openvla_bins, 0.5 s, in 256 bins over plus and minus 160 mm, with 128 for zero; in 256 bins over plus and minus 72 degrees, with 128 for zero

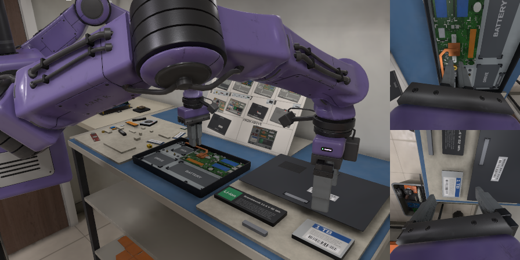R 255 119 593, 4 94 34, 52 -32 80, 94. L 0 38 1007, 4 94 35, -84 22 -49, 10. Base. Camera 445, -4 -94 -35

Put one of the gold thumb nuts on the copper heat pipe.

128 128 128 128 128 128 255 128 132 129 128 128 128 0 128 128 128
